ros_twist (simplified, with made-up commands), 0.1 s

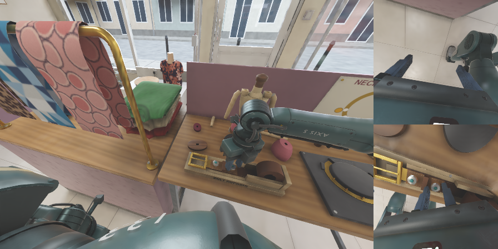R 379 -74 837, 0 -1 -100, 52 -85 0, 31. L 105 340 607, -1 0 -100, -1 -100 0, 110. Base. Camera 111 22 1220, 73 19 -65, 26 -97 0

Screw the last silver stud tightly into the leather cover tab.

right_twist: {linear: {x: 0.000, y: 0.001, z: -0.025}, angular: {x: -0.01, y: 0.01, z: 1.68}}
right_gripper: {position: 0.031}
left_twist: {linear: {x: 0.000, y: 0.000, z: 0.000}, angular: {x: 0.00, y: 0.00, z: 0.00}}
left_gripper: {position: 0.110}
cmd_vel: {linear: {x: 0.000, y: 0.000}, angular: {z: 0.00}}
